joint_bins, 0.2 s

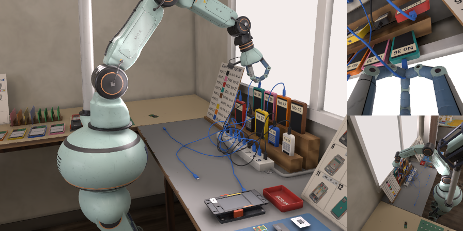R joints 1 27 87 -12 41 -27, 626 -41 250, 35 -14 -93, 79 57 21, 0, tips 0 -7 131, 5 5 131, -8 5 130. Torso joints 317. Base. Camera -208 -1157 515, 34 89 -29, 93 -37 -4

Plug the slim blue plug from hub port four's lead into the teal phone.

128 127 125 129 132 127 0 128 128 128 128 128 127 128 128 127 128 128 128 128
